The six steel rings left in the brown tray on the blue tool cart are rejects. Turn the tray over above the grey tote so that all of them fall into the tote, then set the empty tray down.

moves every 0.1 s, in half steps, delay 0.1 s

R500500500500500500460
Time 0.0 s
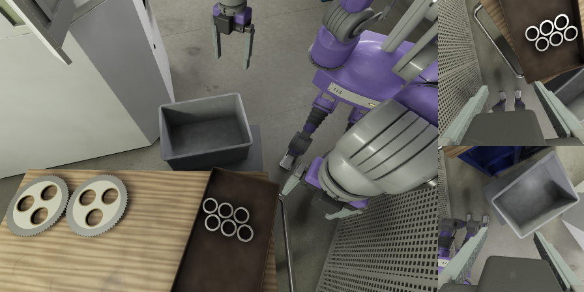C562 R500606373500600500416500555080e594528416 L534611275500600500416500554080e614571333

R505502485498498502460 L509496494
R512506462493498503460 L526490483
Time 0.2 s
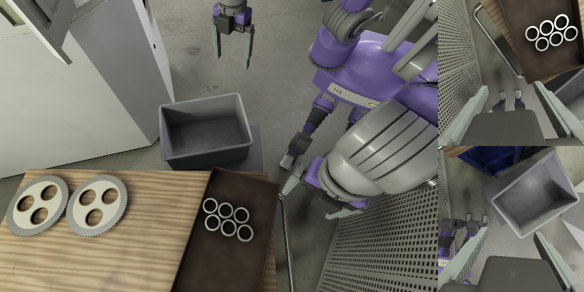C562 R500606373500600500416500555079e594528416 L534611275500600500416500554080e614571333

R522510435489496506460 L545484471
R531514412484494507471 L562478460
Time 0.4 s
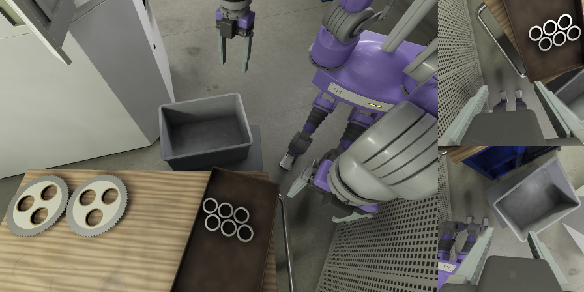C562 R502606367499600497416501554051e594528416 L538610272500600500416500554080e616568333

R534516399482492508500 L571476454
R532518394479492510500 L571474454
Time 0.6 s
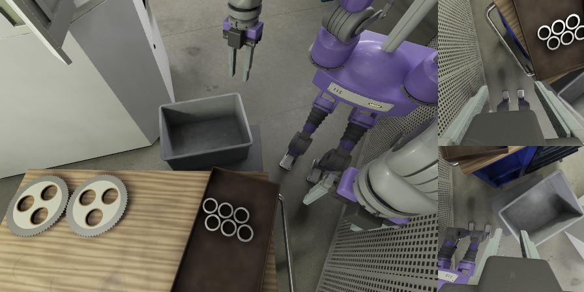C562 R505608357496599491414501551029e595528417 L545607268500600500416500554080e621563333

R532518394479492510500 L562478458
R532518396482492508500 L552482466
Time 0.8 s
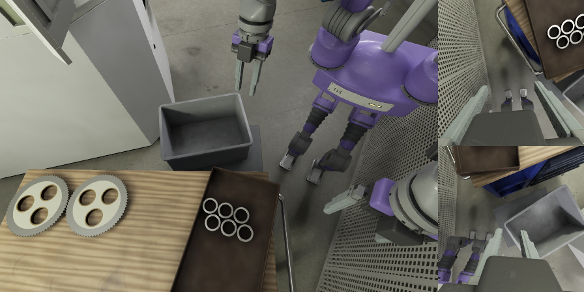C562 R509610346492598483413501549029e595528417 L552605263500600500416500554080e625560332

R530520396482492508500 L533488478
R530520396480492508500 L514494491
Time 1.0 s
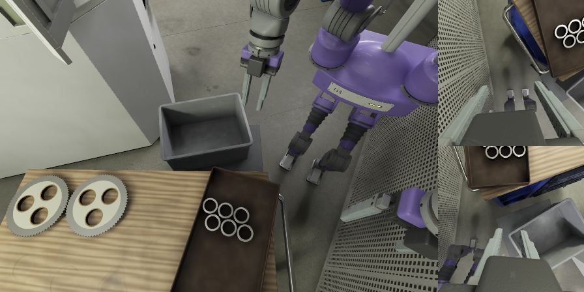C562 R512612335490597477411501546029e594528417 L557603260500600500416500554080e628558331

R530522396480492508500
R530522396480492508500
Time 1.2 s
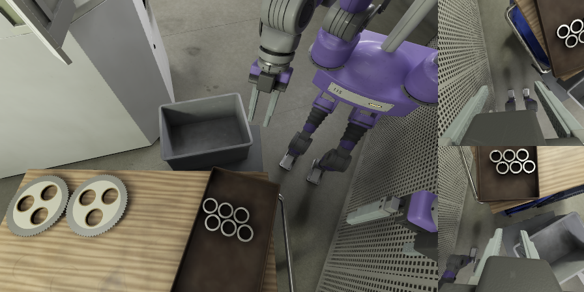C562 R516614323488595470410502543029e593528416 L558603259500600500416500554080e629558331

R530524398480492508500
R528526398480492508500
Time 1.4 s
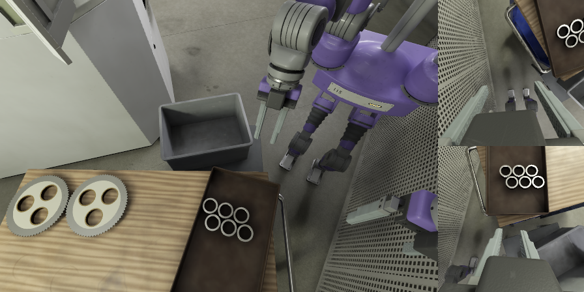C562 R519617312485592463409502541029e591528413 L558603259500600500416500554080e629558331

R526528397480492508500
R523530399480492508500
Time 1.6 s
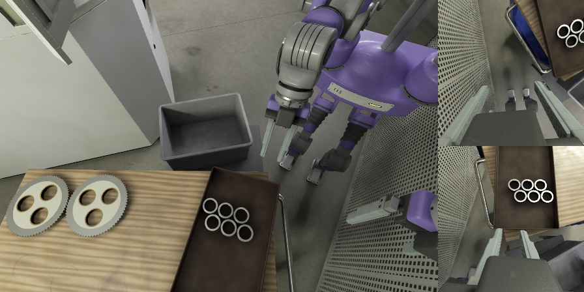C562 R522620301484588456407502538029e588529410 L558603259500600500416500554080e629558331

R519536400481492510500
R515542401481492510500
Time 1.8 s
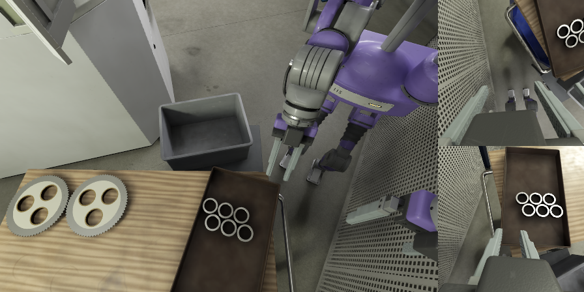C562 R524623290482585450406501535029e586531405 L558603259500600500416500554080e629558331

R510544416484494507500
R503542437
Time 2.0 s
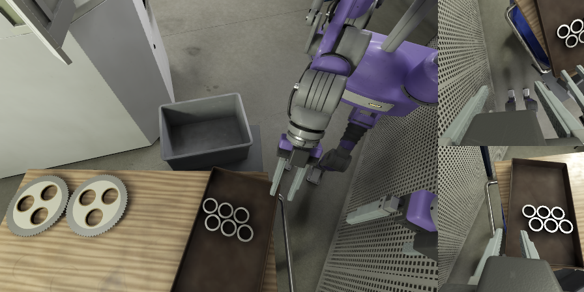C562 R526628280481580444405500532029e583534398 L558603259500600500416500554080e629558331

R498530463
R499514485498500500500
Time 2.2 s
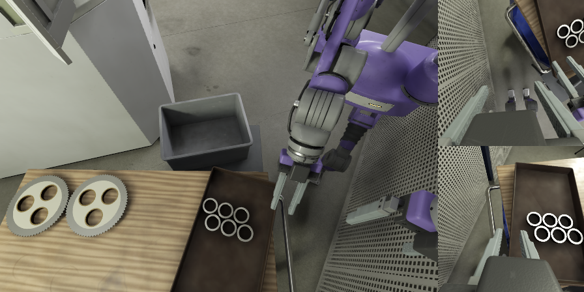C562 R526633274481579442405500532029e581536393 L558603259500600500416500554080e629558331

hold
hold
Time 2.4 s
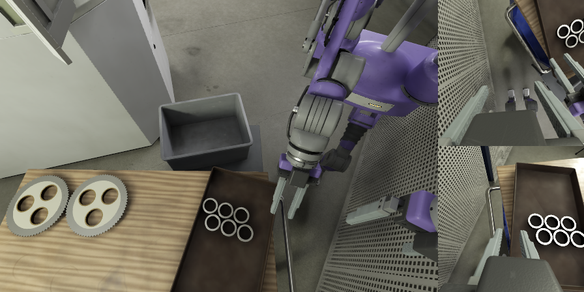C562 R526633273481579442405500532029e580538391 L558603259500600500416500554080e629558331

R498502498
R493518486
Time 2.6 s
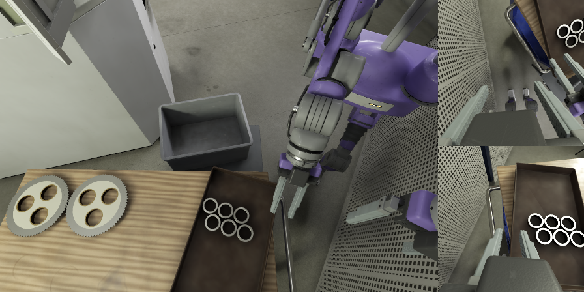C562 R526633273481579441405500532029e580538391 L558603259500600500416500554080e629558331

R487536475
R485548464
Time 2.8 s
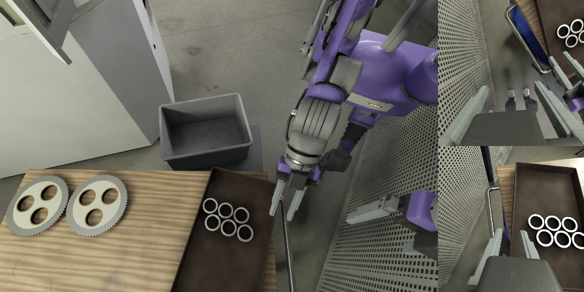C562 R525636271481579441405500532029e579538389 L558603259500600500416500554080e629558331

R482556457
R483558455
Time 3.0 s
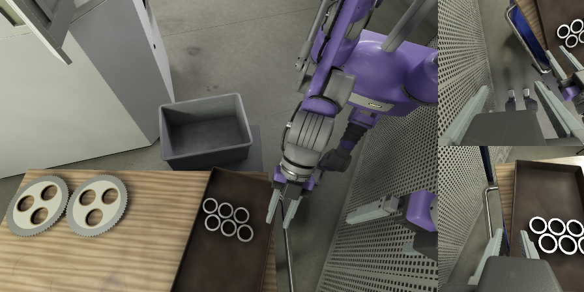C562 R523641267481579441405500532029e577542385 L558603259500600500416500554080e629558331

R484558458
R489548465
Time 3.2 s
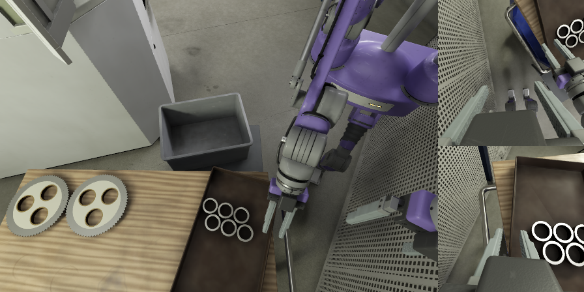C562 R521648262481579442405500532029e574547379 L558603259500600500416500554080e629558331

R492536472
R494524480
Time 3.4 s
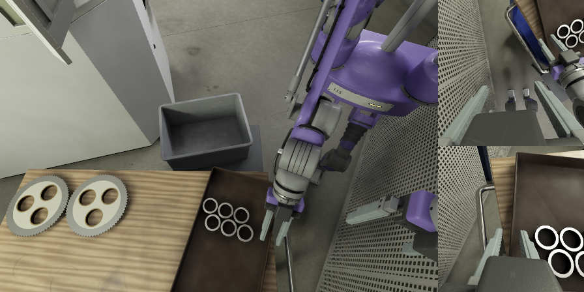C562 R520653259481579442405500532029e572551375 L558603259500600500416500554080e629558331

R495516487
R497510493
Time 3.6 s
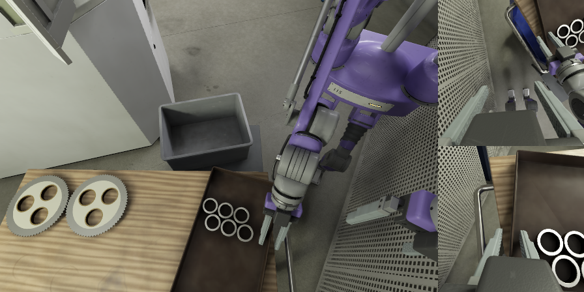C562 R519655257481579442405500532029e571554372 L558603259500600500416500554080e629558331

hold
R498506498500498500470
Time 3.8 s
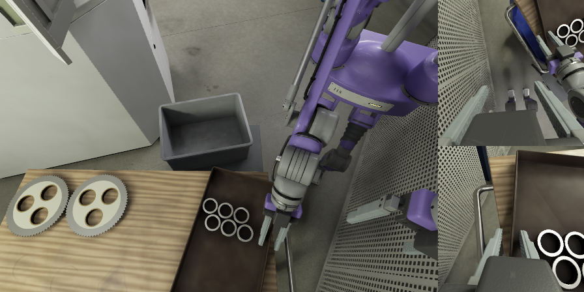C562 R519655256480579441405500532029e571554371 L558602259500600500416500554080e629558331

hold
hold
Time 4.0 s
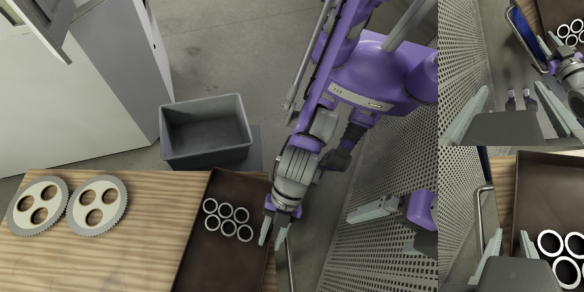C562 R519655256481579441405500531029e571554372 L558603259500600500416500554080e629558331

hold
hold
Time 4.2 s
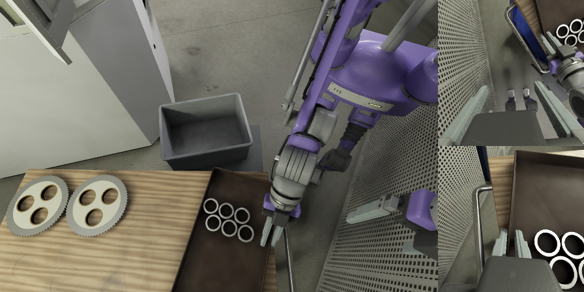C562 R519655256481578441405500531006e570554372 L558603259500600500416500554080e629558331

hold
hold
